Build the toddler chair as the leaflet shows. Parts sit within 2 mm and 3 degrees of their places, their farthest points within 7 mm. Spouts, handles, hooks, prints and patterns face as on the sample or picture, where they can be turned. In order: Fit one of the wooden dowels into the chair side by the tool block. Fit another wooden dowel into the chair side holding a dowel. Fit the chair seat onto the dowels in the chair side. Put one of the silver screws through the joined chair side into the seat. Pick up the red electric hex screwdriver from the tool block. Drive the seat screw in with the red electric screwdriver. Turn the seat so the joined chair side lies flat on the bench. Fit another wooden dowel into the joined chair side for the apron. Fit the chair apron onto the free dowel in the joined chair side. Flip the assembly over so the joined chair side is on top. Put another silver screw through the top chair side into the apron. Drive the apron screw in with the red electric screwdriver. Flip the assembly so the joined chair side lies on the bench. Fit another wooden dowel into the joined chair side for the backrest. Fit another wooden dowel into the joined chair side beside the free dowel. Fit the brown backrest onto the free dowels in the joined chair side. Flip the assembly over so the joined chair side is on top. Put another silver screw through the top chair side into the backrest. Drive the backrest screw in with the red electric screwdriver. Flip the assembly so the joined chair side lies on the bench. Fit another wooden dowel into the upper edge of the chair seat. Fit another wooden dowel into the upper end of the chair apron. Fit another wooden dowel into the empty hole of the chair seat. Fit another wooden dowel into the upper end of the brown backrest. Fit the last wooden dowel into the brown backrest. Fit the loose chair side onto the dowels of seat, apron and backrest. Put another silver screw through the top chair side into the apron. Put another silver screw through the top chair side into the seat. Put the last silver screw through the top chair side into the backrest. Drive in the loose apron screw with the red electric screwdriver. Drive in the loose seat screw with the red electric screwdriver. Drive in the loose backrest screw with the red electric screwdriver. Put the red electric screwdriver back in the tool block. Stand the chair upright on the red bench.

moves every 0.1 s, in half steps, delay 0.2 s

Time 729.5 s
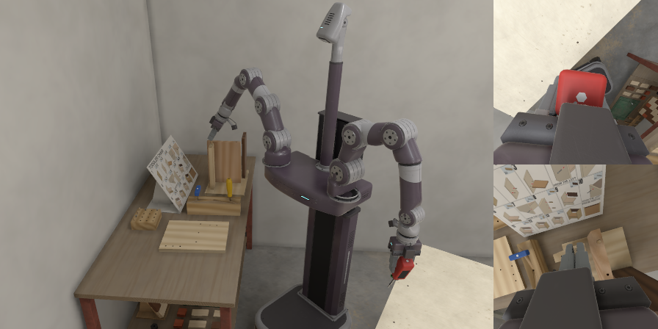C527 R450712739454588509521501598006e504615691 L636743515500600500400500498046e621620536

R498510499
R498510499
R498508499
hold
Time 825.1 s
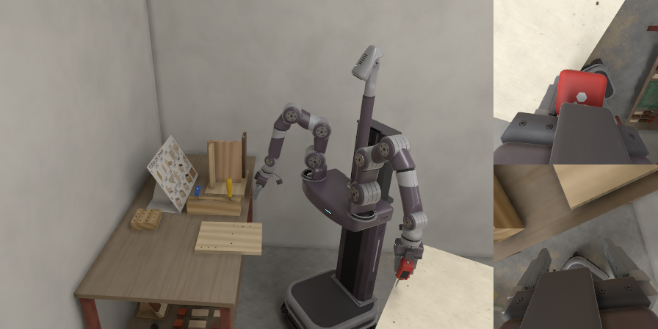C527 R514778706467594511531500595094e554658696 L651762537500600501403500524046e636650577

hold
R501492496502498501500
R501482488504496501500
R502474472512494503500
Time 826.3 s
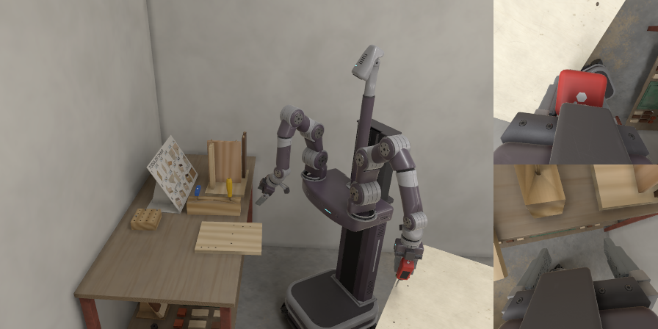C527 R516767680453580538512463592094e551653664 L651763536500600500403500524046e636650577

R513496398544474510465
R511494397546474511500 L501496503
R509494396544472513500
R510494394544472513500
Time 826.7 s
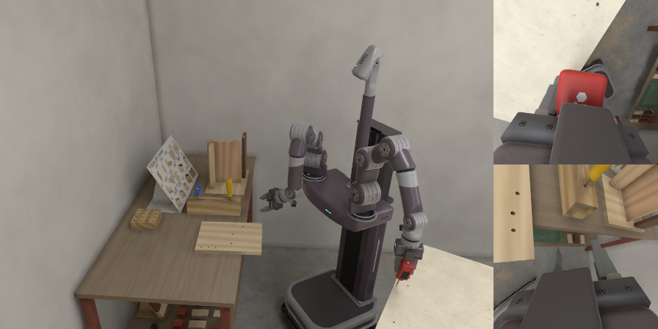C527 R519765658438559552500434575050e560664639 L651763536500600500403500524046e636650577

R512494395544474513500
R511498397544474513500
R510506398543474512500
R509520400541474510500
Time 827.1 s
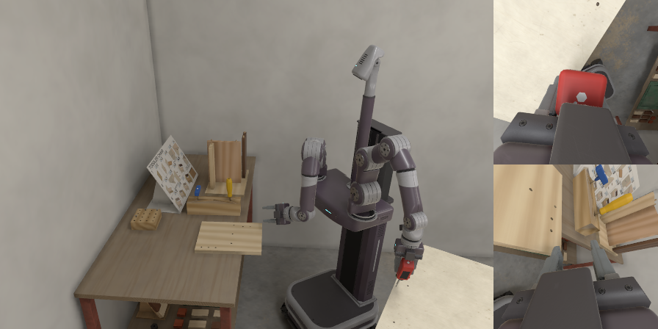C527 R521764634423534555495412547050e570679623 L651763536500600500403500524046e636650577

R508534405538476511500
R508550419534478510500
R505564434528482509500
R502568453517486507500
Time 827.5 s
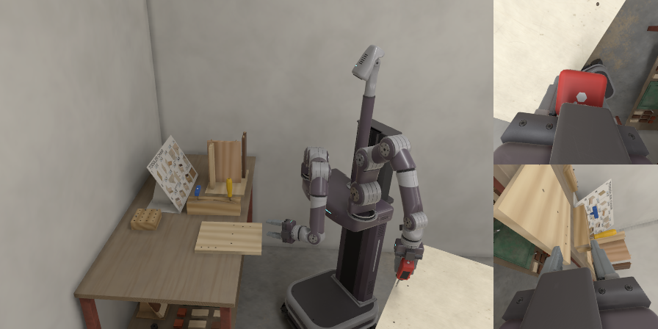C527 R524768612413511548496401516050e577700614 L651763536500600500403500524046e636650577

R501564474509490504500
R499548487504492501500
R498532496
R498516499500498500500
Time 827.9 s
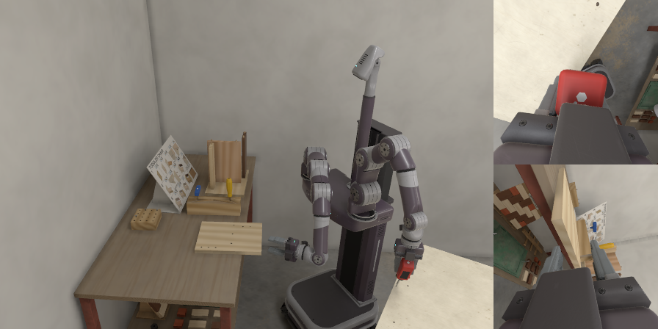C527 R525782601409500541500400501050e580723612 L651763536500600500403500524046e636650577

hold
R499500502
hold
hold
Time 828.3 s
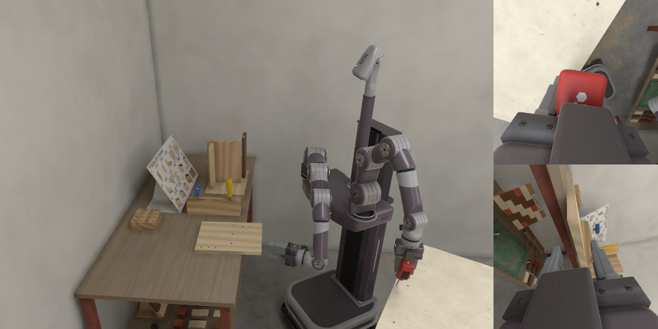C527 R525786600408500540500400500050e581728613 L651763536500600501403500524046e636650577

R492498504
R483496511
R469494518
R456494526
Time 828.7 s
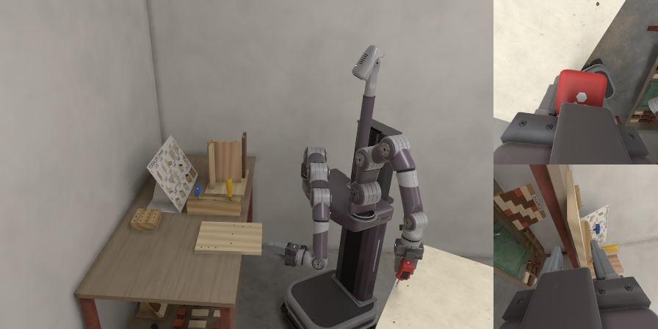C527 R524786601408500539500400500050e580728613 L651763536500600501403500524046e636650577

R445496528
R440496530
R438496531500498500500
R441496528
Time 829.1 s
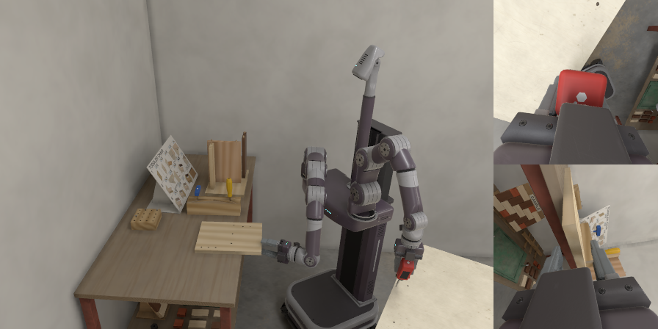C527 R515785605408500539500400500050e573725613 L651763536500600501403500524046e636650577

R450498522
R462500518
R477498513
R488498507
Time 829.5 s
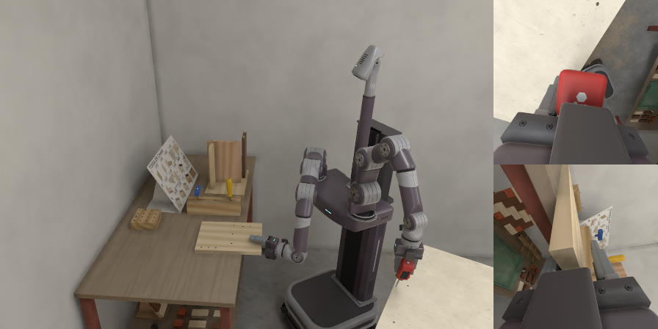C527 R502785611408500538500400500050e564723615 L651763536500600501403500524046e636650577

R494498506
hold
hold
hold
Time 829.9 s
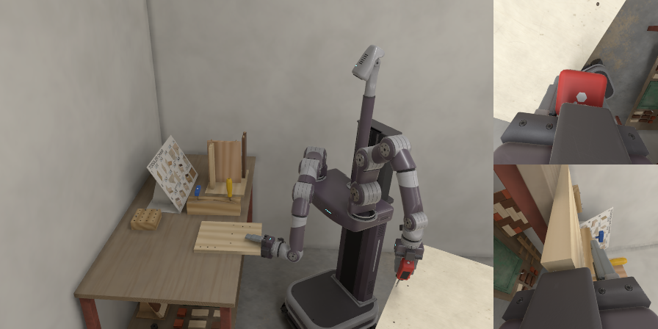C527 R499785612408500538500400500050e561723616 L651763536500600501403500524046e636650577

R499500502500502500460
R499500502500502500460
R499498502500500500460
R501498503
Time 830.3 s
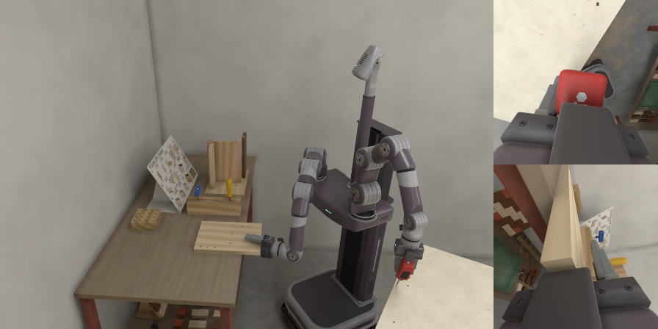C527 R499785612408500539500400500050e561723616 L651763536500600501403500524046e636650577

hold
hold
R499498502498500499464
hold
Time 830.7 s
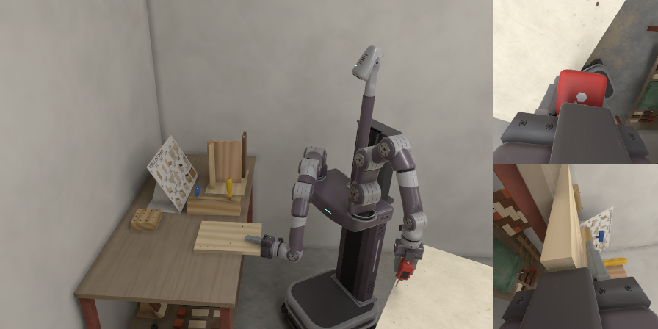C527 R499785613408500539500400500023e561723616 L651763536500600501403500524046e636650577

R499498502498500499500
hold
hold
hold
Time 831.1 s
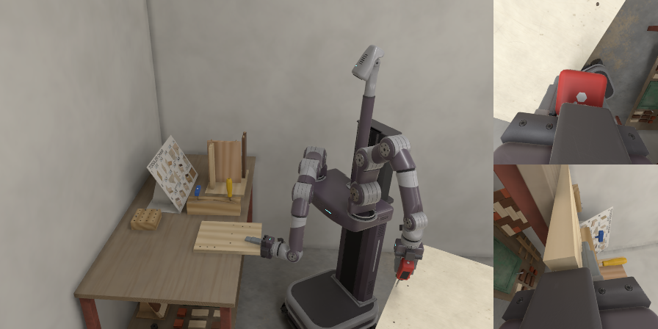C527 R499785612408500539500400499022e561723616 L651763536500600501403500524046e636650577

hold
R501492503
R501484503
R499468502
R499452502
R498430506
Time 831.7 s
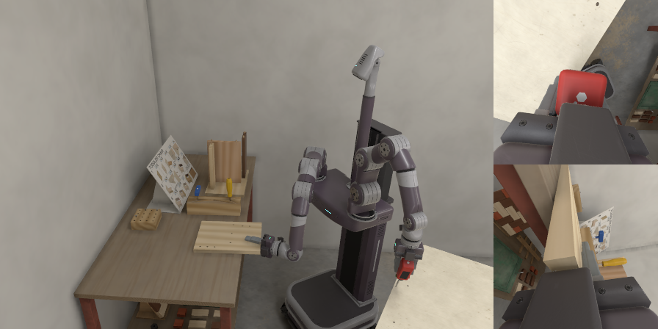C527 R499784613408501539499400500022e561721616 L651763536500600501403500524046e636650577

R496410509
R492396512
R488388514500502507500
R487386516493502507500
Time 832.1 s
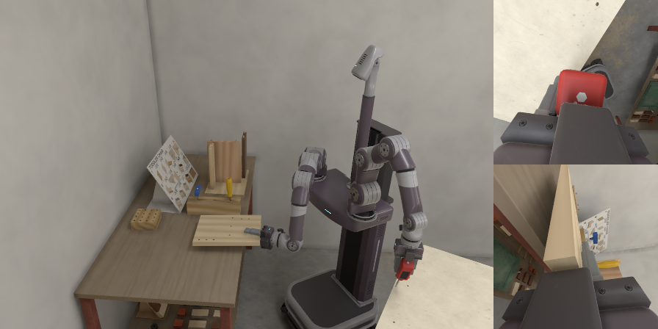C527 R498771613408504538496400501022e560706617 L651763536500600501403500524046e636650577

R489388517484504506500
R490400515473506504500
R491412513462506503500
R493426510455508503500
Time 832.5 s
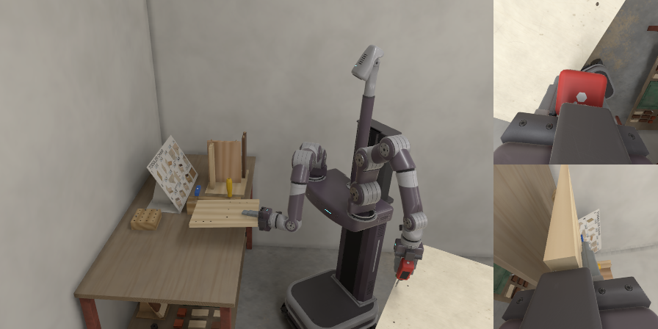C527 R495748616408507538495400508022e560683624 L651763536500600501403500524046e636650577

R496436509452510504500
R494442508452512504500
R494446508452514504500
R497450508452516507500
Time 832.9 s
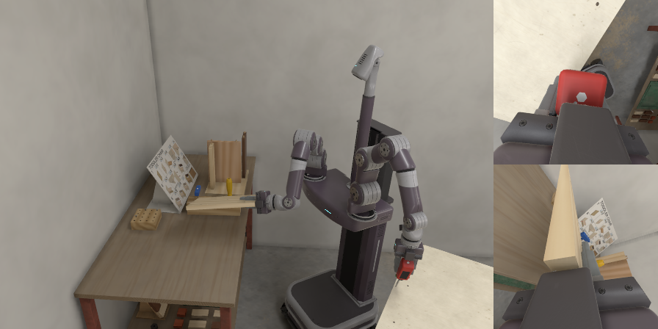C527 R494733618411524538494410543022e562665635 L651763536500600501403500524046e636650577

R498450506453516510500
R498454506454518508500
R497456508454520508500
R498460506453522510500
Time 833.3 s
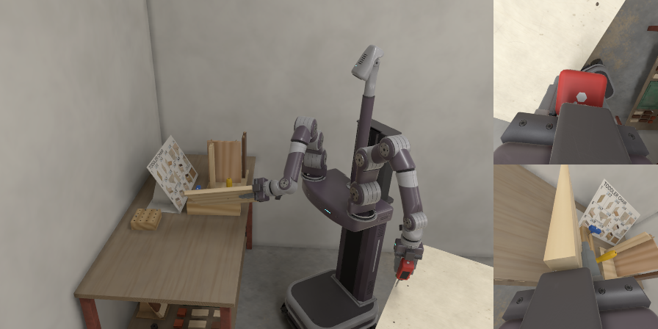C527 R493725619415538537499430571022e564655644 L651763536500600501403500524046e636650577

R498464506455524513500
R498468506457526514500
R499472504458526516500
R499478504459526518500
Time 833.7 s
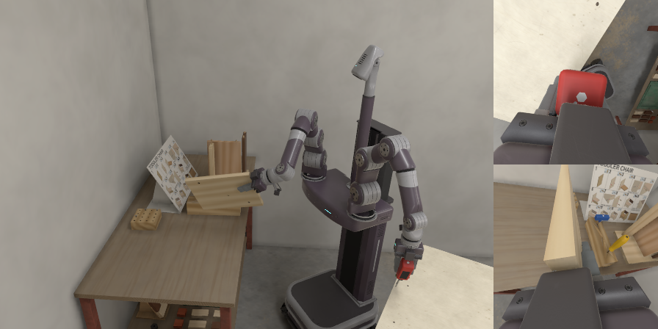C527 R492716620421550534517465592022e565649651 L651763536500600501403500524046e636650577

R500484507460526521500
R501488510461528522500
R499488512462530525500
R498490518462530528500
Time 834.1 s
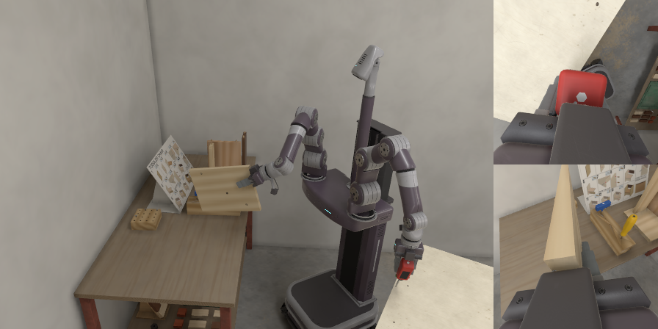C527 R492713621422554533539500592022e565648654 L651763536500600501403500524046e636650577

R497492529467530528500
R496490538468530529500
R495488544471530533500
R495488552472532534500
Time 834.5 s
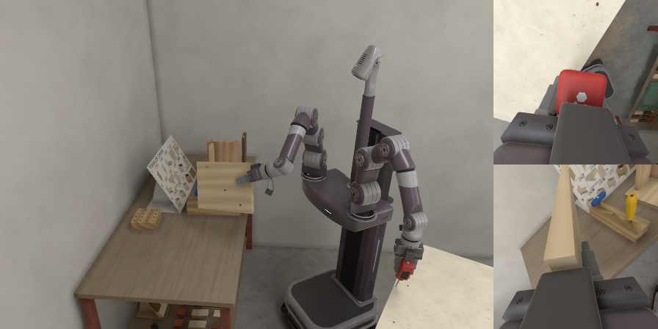C527 R491712624421550536555530578022e565647655 L651763536500600501403500524046e636650577

R494488556473532537500
R492488562475530538500
R492486567476530539500
R491486571478530541500
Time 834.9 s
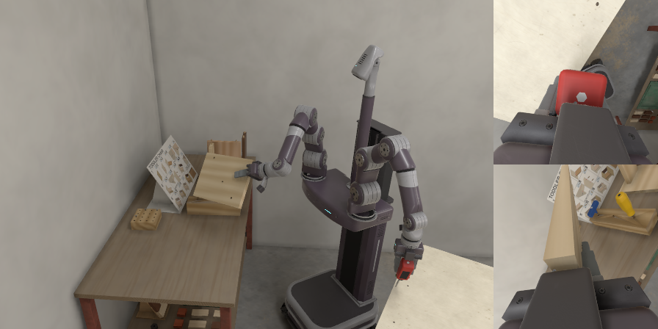C527 R489710635420539546559564549022e564648656 L651763536500600501403500524046e636650577

R492486574481530543500
R492486577483528544500
R491484578485526545500
R491484583486526546500
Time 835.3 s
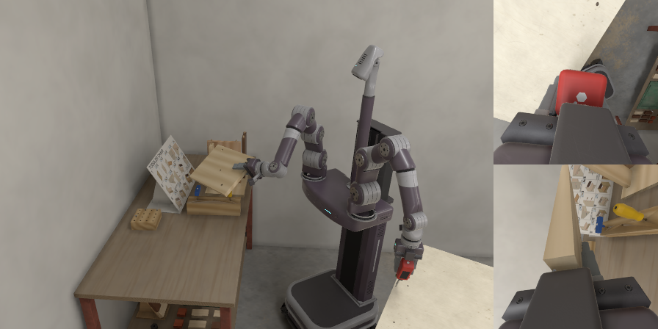C527 R487708650422525558545586523022e562648658 L651763536500600501403500524046e636650577

R492484588489526546500
R491486597493526539500
R491486604496528531500
R491486612499530523500
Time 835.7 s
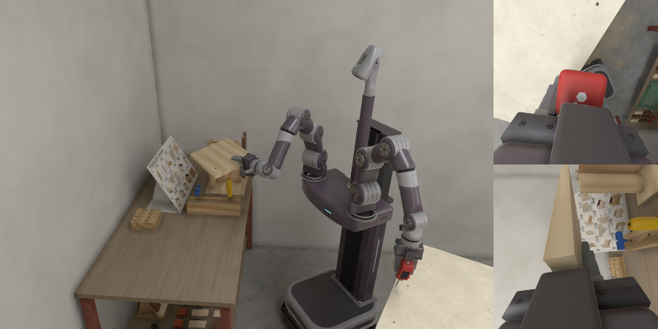C527 R484706667429508570516599505022e557650660 L651763536500600501403500524046e636650577

R489486615502528516500
R489486618504528508500
R491486619504530505500
R490486616505530503500
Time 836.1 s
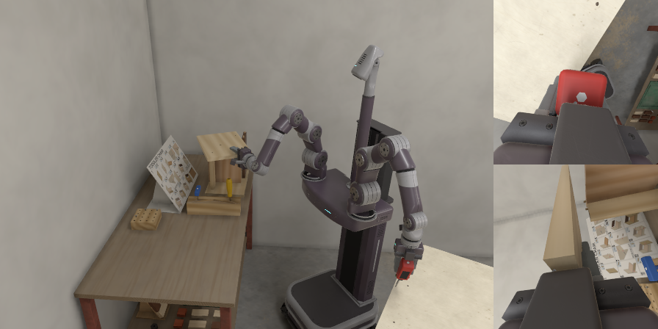C527 R482704688443501582501600499022e550651667 L651763536500600501403500524046e636650577

R491488614504528501500
R492494603504524501500
R494500585505520503500
R496506560506514502500
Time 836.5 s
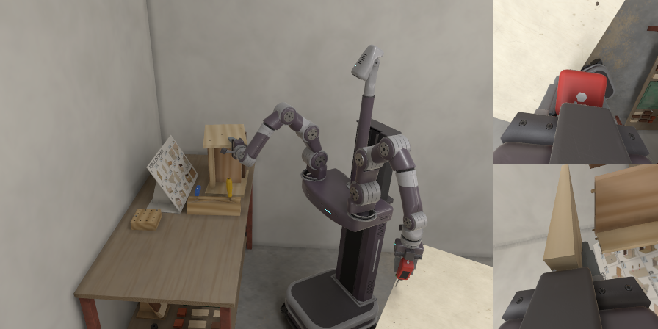C527 R479702716465501594499600499022e543652677 L651763537500600501403500524046e636650577

R498510535504510501500
R502512516
R502508504
Re488498497
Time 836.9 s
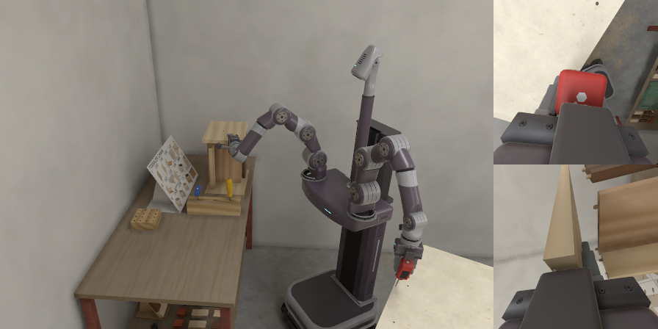C527 R477705730477501597499600498022e538655682 L651763537500600500403500524046e636650577

hold
hold
hold
hold
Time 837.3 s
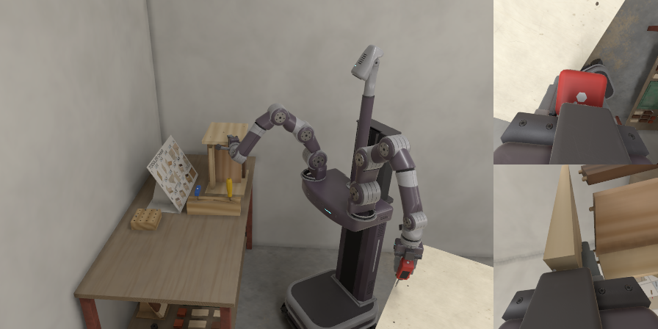C527 R477706731477502597499600498022e536655682 L651763537500600500403500524046e636650577

R503498502
R503500502509500501500
R503506502
R503510502507502500500
R502512504507502500500
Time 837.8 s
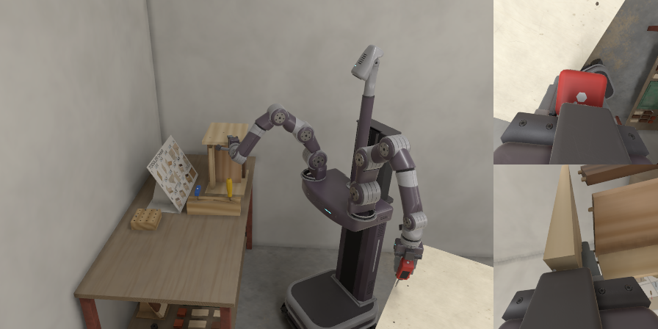C527 R477707731477501597499600499022e536656682 L651763537500600500403500524046e636650577

R502510504
R503506502507500500500
R503502502
hold
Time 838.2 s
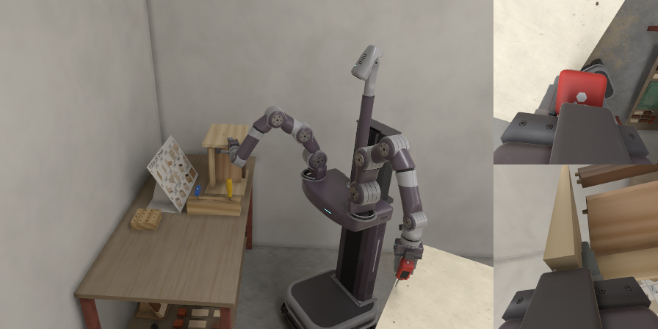C527 R477711731478499597500600501022e533658682 L651763537500600500403500524046e636650577

hold
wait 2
R503496499
hold
R503500499
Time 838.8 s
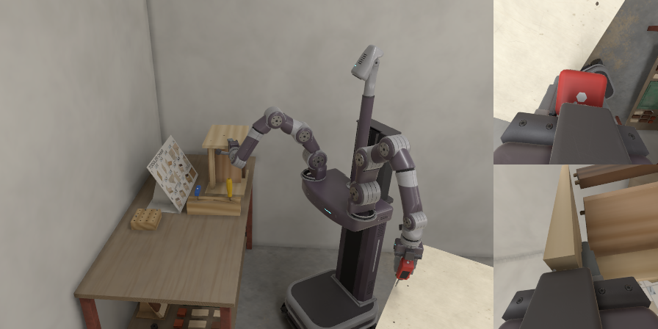C527 R477712731478499597500600501022e532659682 L651763537500600500403500524046e636650577

R503502499
R502502501
R503502502
R503502502
